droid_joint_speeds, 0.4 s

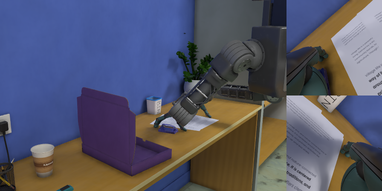R joints 37 6 -35 60 10 -54 9, 683 -96 744, 6 -15 -99, 94 33 1, 96, tips 15 -37 106, 21 130 107, 4 131 108, -13 131 104. L joints 32 26 -54 89 2 -92 80, 551 204 744, -7 12 -99, -80 -61 -1, 96, tips 15 37 105, 21 -130 107, 4 -131 108, -12 -131 104. Torso joints 339. Base. Camera -901 1185 1374, 85 -47 -24, -49 -87 -1

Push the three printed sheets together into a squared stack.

[0.22, -0.22, -0.10, -0.41, 0.23, 0.19, -0.37, 0.00, -0.002, 0.001, 0.000, 0.000, 0.000, 0.000, 0.000, 0.000, 0.000, 0.000, 0.000, 0.000, 0.00, 0.00, 0.00, 0.00, 0.00, 0.00, 0.00, 0.00, 0.001, -0.003, 0.001, 0.000, 0.000, 0.000, 0.002, 0.001, 0.003, 0.000, 0.000, 0.000, 0.000, 0.000, 0.000, 0.000]
